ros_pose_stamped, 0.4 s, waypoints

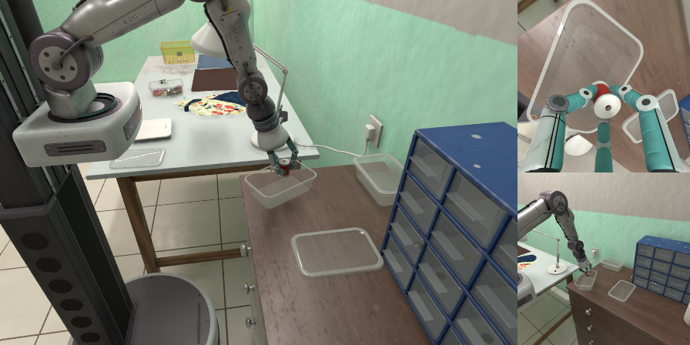R 490 -12 88, 34 -1 -94, 44 -88 17, 14, tips 0 -14 123, 11 7 123, -12 7 123. Camera 336 -685 543, 11 82 -56, 99 -14 -2
pose: {position: {x: 0.4901, y: -0.0118, z: 0.0881}, orientation: {x: 0.956, y: 0.239, z: 0.165, w: 0.047}}
gripper: {position: 0.0139}
thumb: {thumb_x: 0.0000, thumb_y: -0.0137, thumb_z: 0.1231}
index: {index_x: 0.0113, index_y: 0.0065, index_z: 0.1227}
middle: {middle_x: -0.0123, middle_y: 0.0071, middle_z: 0.1229}

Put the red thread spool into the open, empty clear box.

pose: {position: {x: 0.4902, y: -0.0116, z: 0.0507}, orientation: {x: 0.956, y: 0.239, z: 0.165, w: 0.047}}
gripper: {position: 0.0005}
thumb: {thumb_x: 0.0000, thumb_y: -0.0096, thumb_z: 0.1213}
index: {index_x: 0.0089, index_y: 0.0053, index_z: 0.1219}
middle: {middle_x: -0.0074, middle_y: 0.0032, middle_z: 0.1200}
